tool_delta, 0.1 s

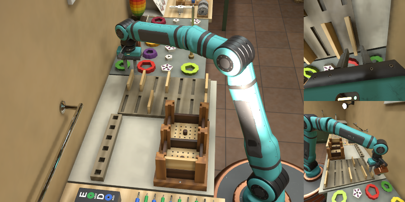R -152 1048 1420, 0 100 0, -99 0 14, 34. Camera 1928, -3 66 75, 100 5 0

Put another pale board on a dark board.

R501500518
